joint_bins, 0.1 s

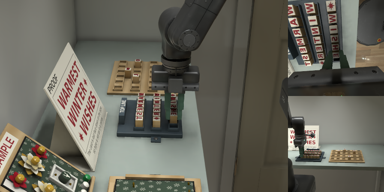R joints -14 45 106 1 29 103, 463 33 43, 0 1 -100, -100 0 0, 17. Torso joints 485. Base. Camera 501 1077 597, 3 -90 -44, -100 -4 1

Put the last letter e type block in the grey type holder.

128 128 128 128 128 128 23 128 128 128 128
